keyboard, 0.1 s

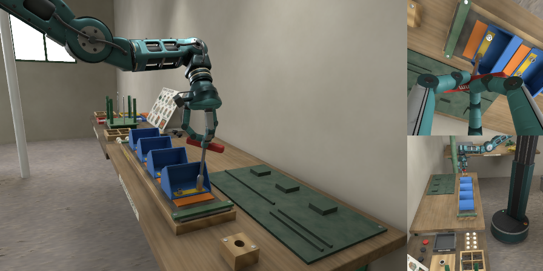R 4 197 675, 3 100 1, -38 0 92, 9, tips 0 -17 150, 0 0 137, -18 11 151. Base. Camera 1242, 1 26 97, 100 -4 0

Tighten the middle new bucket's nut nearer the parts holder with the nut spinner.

> w2 e3 x9 thumb 0 1 0 index -1 -1 0 middle 2 -1 -1
